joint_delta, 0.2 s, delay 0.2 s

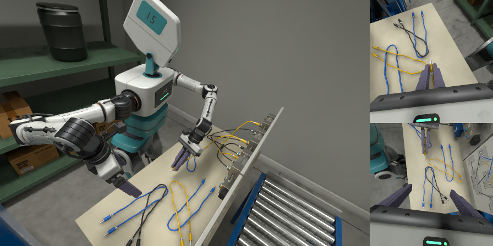R joints 84 115 -57 108 123 -102 -55, 260 -478 251, 22 35 -91, 85 -53 0, 128. L joints 89 -5 -97 78 114 -56 -45, 342 -227 74, -28 -49 -83, -87 49 0, 13. Torso joints 369. Base. Camera 502 -760 764, -22 78 -59, 92 36 14

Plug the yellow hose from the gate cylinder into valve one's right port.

R500502497501499503498500 L602660484678467570731487 T502 B500500500
